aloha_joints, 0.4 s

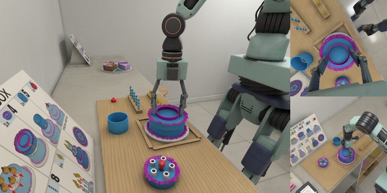R joints -33 43 -36 116 44 35 77, 460 26 96, 0 0 -100, -94 34 0, 83. Torso joints 427. Base. Camera 708 508 383, -29 -87 -40, -95 31 2
[-0.575, 0.743, -0.629, 2.031, 0.762, 0.617, 1.338, 0.60, 0.427, 0.000, 0.000, 0.000]

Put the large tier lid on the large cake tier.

[-0.570, 0.748, -0.622, 2.031, 0.768, 0.611, 1.333, 0.57, 0.427, 0.000, 0.000, 0.000]
